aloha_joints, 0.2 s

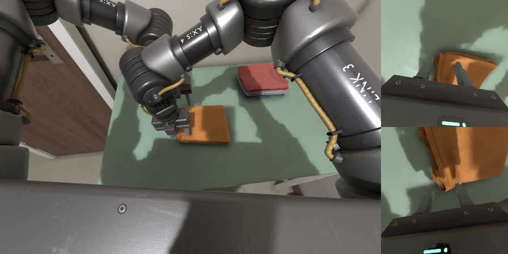R joints 110 -20 -109 102 -72 17 27, 368 57 64, 4 -19 -98, 5 -98 19, 52. L joints 111 11 -122 103 -49 12 5, 514 63 64, 4 -15 -99, 5 -99 15, 52. Torso joints 629. Base. Camera 118 4 529, 51 3 -86, 5 -100 0
[1.942, 0.183, -2.137, 1.798, -0.859, 0.202, 0.094, 0.47, 1.928, -0.355, -1.902, 1.778, -1.252, 0.298, 0.464, 0.47, 0.629, 0.000, 0.000, 0.000]

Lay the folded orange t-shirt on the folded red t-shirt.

[1.926, 0.163, -2.156, 1.784, -0.855, 0.192, 0.094, 0.47, 1.904, -0.353, -1.917, 1.783, -1.238, 0.267, 0.471, 0.47, 0.628, 0.000, 0.000, 0.000]
